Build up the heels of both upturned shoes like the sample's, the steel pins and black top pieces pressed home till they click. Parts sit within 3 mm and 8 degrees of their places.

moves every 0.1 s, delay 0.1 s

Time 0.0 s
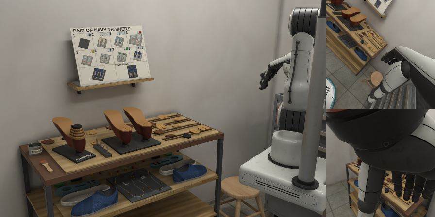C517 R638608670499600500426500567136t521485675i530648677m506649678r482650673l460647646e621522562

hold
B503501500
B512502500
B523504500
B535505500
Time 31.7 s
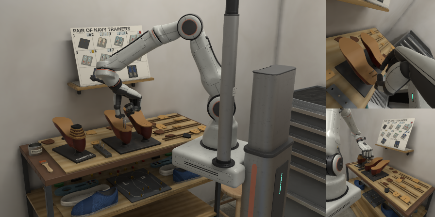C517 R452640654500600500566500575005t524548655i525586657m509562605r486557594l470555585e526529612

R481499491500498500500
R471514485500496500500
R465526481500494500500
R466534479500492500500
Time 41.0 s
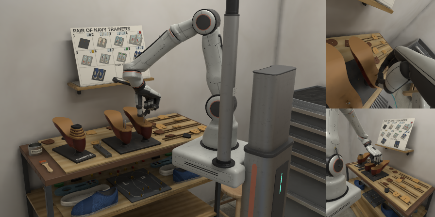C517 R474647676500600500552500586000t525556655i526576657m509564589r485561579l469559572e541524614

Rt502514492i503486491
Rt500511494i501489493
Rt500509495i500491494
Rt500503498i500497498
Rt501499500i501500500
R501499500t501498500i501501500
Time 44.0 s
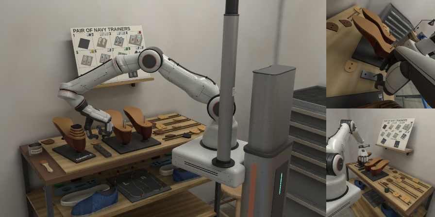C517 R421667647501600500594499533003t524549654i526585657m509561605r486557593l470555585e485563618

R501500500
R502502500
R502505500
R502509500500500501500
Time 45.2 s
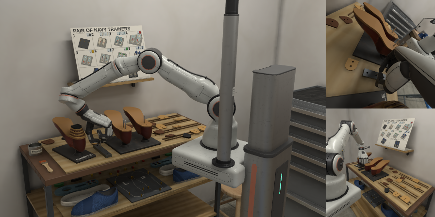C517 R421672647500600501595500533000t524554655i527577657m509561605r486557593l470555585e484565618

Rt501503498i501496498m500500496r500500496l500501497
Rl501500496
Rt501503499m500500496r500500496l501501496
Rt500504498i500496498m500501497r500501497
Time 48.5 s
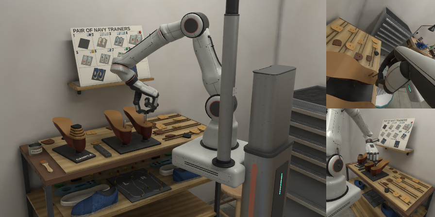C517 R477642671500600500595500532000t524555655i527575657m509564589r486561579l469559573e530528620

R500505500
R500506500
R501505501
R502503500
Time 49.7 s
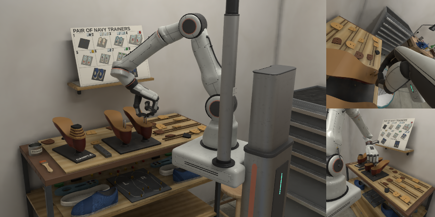C517 R477647671500600501595500532000t524555655i527575657m509564589r486561579l469559573e528529621

hold
R501503500t504518490i503484490m500499501r500500501l501500501
R501505500t505527484i505477484
R501507500t505528483i505476483l501500500
R501509500i506475483m500500499r499501499
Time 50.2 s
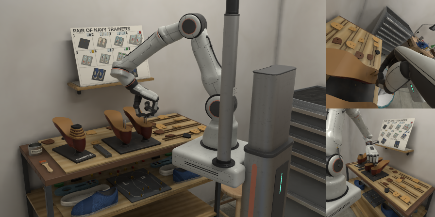C517 R477647671499600501595500532000t524555655i526575657m509563590r486561580l469559573e528529621

R501510500i506474482l500500499
R501511500
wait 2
R501506500t504524486i505477485m500501500
R501502500t503522488i504479487
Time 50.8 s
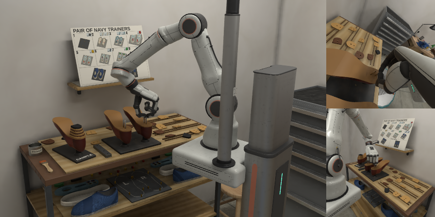C517 R477647671499600501595501532000t524555654i526575657m509563589r485561580l468559572e528529621

R501499500t503520489i504481488
R501497500t503519490i504482489
Rt502518490i503483489
Ri504484489
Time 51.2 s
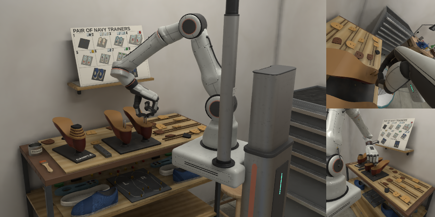C517 R477647671500600500595500532000t524555655i526575657m509564589r485561580l468559572e528529621

Rt503517491
Ri504485490
Rt502512494i503488493
R501498500t501504498i501496498
R501499500t500499500i500501500
Rt499498500
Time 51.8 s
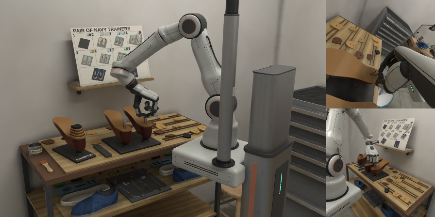C517 R477647671500600500595500532000t525555655i528575658m509564589r485561580l468559572e528529621

Rt500497500i499502500
Rt500497500i499503500
R501498500t500494500i499507500m500499502r500499502l500499502
R501492500i499508499m500501505r500500505l500500504
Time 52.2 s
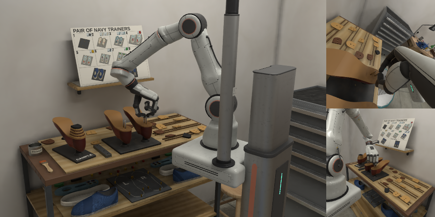C517 R476647671500600500595500532000t524552655i526578658m509564589r485561580l468559572e528529621

R498485498500498500500t500497499m500499507r500499506l501498504
R488480492500493500500m500498511r501495507l502497508
R476480484500486500500r501496506l501498505
R465485475500479500500m499501505r500498506l500500504
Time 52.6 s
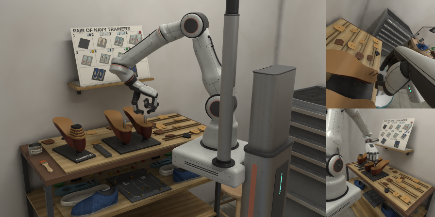C517 R472640669499600500592500540004t524548654i525585657m509562599r486557587l469556579e530528618

R460493470500475500500m500500503r500501505l501500503
R462503473500476500500m500500503r500500503l501500502
R469511478500479500500m500500503r500500502l501500502
R482514487500487501500m500500502l500499502
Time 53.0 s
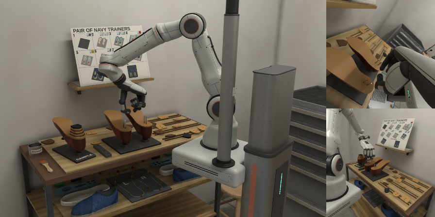C517 R458638658501600500575499566004t524548654i525585657m509562603r486557593l470556583e527528614

R493512495499494502500
R500507500m500500501
hold
hold
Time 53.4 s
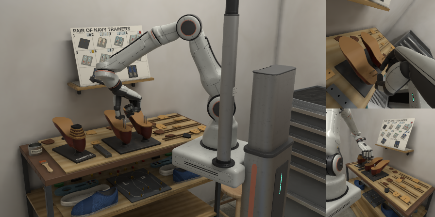C517 R452643654500600500566500575004t524548654i525585657m509562605r486557594l469555585e524529613

R501500500500500500500
hold
hold
R502501501
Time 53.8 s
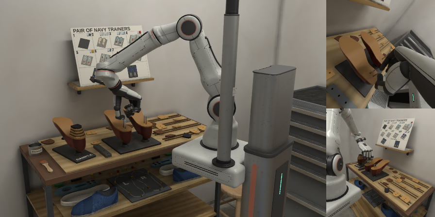C517 R452643654500600500566500575004t524548654i525585657m509562605r486557594l469555585e524529613

R502503501
R501506501
R501508500500499500500t500503500i500497500
R501507500t501505500i501495500
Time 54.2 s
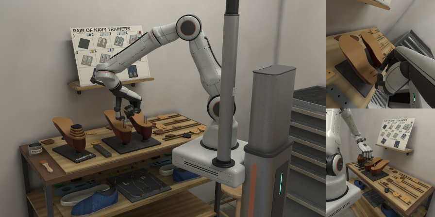C517 R452645655500600500566500575004t524548654i525585657m509562605r486557594l469555585e523530613

R501504500i501495500
Rt500503500i501494499
Rt500503500i501495500
Ri500495500
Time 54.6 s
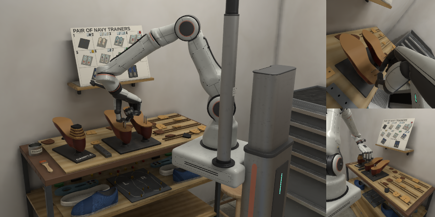C517 R452647655500600500565500576000t525553654i526579657m509562605r486557594l469555585e522530613

Rt500503500i500496500
Rt500499500i500499500
Rt500503498i500497498m500500499r500500499l501501498
Rm500500496r500501497l501501497
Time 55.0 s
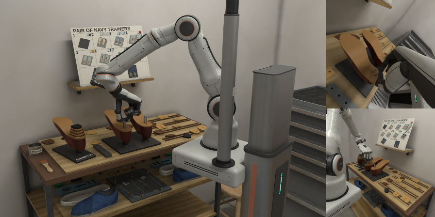C517 R452647655500600500565500576000t524554655i526576657m509562605r486557593l469555585e522530613

Rt501504498i501496498r500500496l501501496
R502500500m500500496r500501496
R502502500
R501505501r500501499
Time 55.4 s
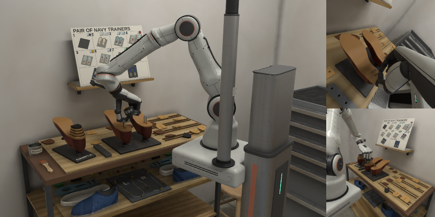C517 R452647654500600500565500576000t525555654i527575656m509562601r486557589l470556581e522530613

R501509501
R502512500t500504499i500497499
R502512500m500500501
R501510501i500496499
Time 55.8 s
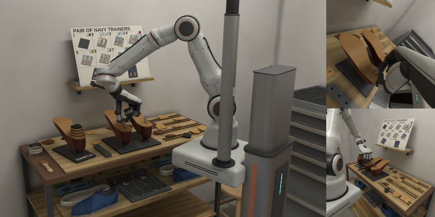C517 R452649654500600500565500576000t524554653i527576656m509562600r486558589l470556581e521531613

R501505501t502506499i501495498m499500500
Rt502506498
hold
Rt502507497i501493497m500500499r499500499l500500499
hold
R501500501t502509497i501492497m500500498
hold
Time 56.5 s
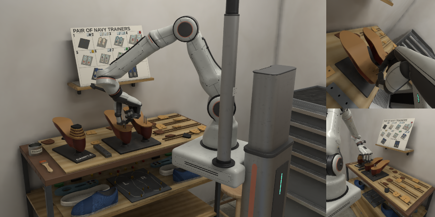C517 R452651654500600500565500576000t524554654i527576656m509562599r486558588l470556580e521531613

R501499501t502510496i501491496r500501499l501500499
R501498500
Rt503511495i502490494m500500499r500501498
R501498501
Rt503512495i502489494m500500499l500501499
hold
Rt503510495i502491495l500500499
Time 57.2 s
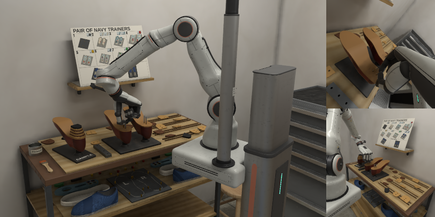C517 R452650654500600500565500576000t524554654i527576657m509562597r486558586l469557578e521531613

R501499500t501503498i501497498l500499500
R501500500t500499500i500501500
Rt500498500l501500501
Rt500498500i499502500
Rt500498500i499502500
R502498501t500494500i499507500m500500502r500499501l500500501
R502494501t501495500i499508500m500500503r500500503l500500502
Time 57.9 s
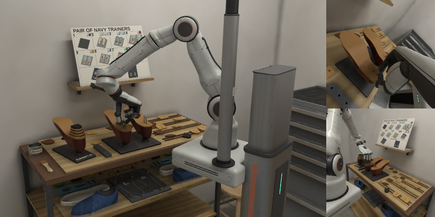C517 R452651655500600500565500576000t523552655i526578657m509562597r486559586l470557579e521531613

R501489500t501497500i499505500m500499505r500500503
R501482500t501501500m500499505r500500503l500500502
R502478500m500500503r500500503l500500502
R502480500m500501503r500500503l500500502
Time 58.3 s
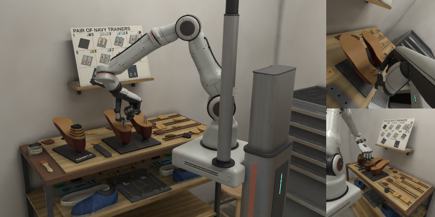C517 R452643655500600500565500576003t524548655i525585657m509561603r486558590l469557581e524529613

R501487500r500500503l501500502
R501494500r500499502
Rm500500501l501499501
Rr500499501l501499501
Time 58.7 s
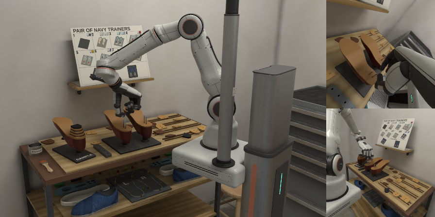C517 R452640654500600500565500576003t524549655i525585657m509561605r486557594l470556584e526529612

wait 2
Rt500495506i500504505m499500507
Rt500478518i498525519m498507532
Rt500458523i500547522m498539562
Rt500449515i507551513m498572563
Rt499459504i506533502m500572539
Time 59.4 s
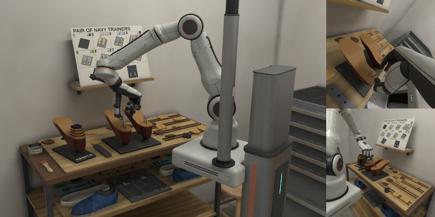C517 R452640654500600500565500576062t524518676i524622680m507580655r486557594l470556584e526529612

Rt497477498i508518497m502549512
Rt497489497m502524500
hold
hold
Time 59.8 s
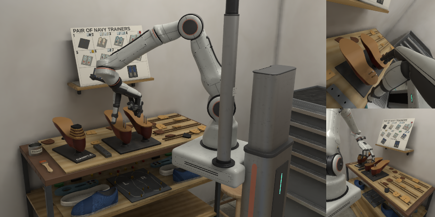C517 R452640654500600500565500576136t521486676i533648677m508646678r486557594l470556584e526529612

R508498499500502500500t500505501i500498501m501497500
R517496498501505500500t500511501i500492501m501490500
R530495498501510501500t500516501i500488501m500487500
R542496500500514501500t500513500i500488500m500488500
